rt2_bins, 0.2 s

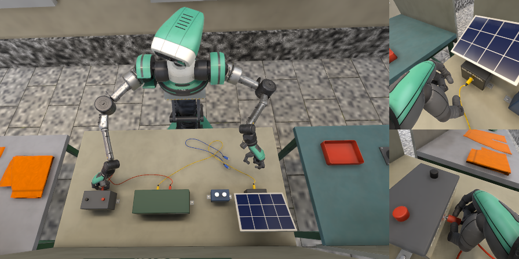R 658 -481 33, 43 0 -90, -1 -100 0, 5, tips 14 32 106, 18 59 109, 7 45 63, -10 43 56, -22 42 51. L 569 372 161, 41 -23 -88, -50 -87 0, 16, tips 17 -25 106, 17 -69 108, 6 -44 74, -10 -41 66, -22 -39 60. Base. Camera 860 95 1211, -44 -2 -90, 1 100 -3

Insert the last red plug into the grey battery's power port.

0 127 128 128 128 128 128 230 128 125 130 128 130 128 128 128 128 128 128 128 128 128 128 128 128 128 128 128 128 212 128 128 128 128 128 128 128 128 128 128 128 128 128 128 128 128 128 128
